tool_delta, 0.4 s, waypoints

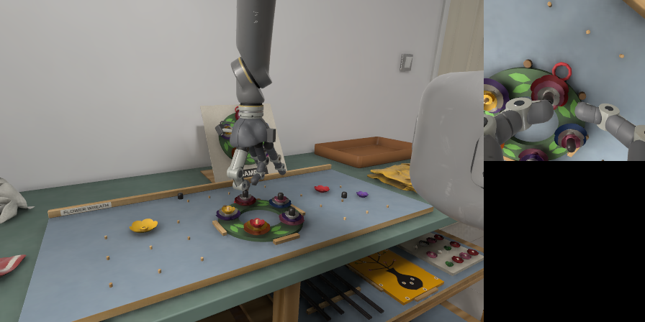R 22 255 693, 0 100 0, 55 0 84, 24, tips 0 -24 158, 30 124 157, 0 22 161, -30 125 157. Base. Camera 327, 0 27 96, 100 0 0

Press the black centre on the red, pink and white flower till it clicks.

R500501512500500500501t500500500i500500500m500500500r500499500 B500500500
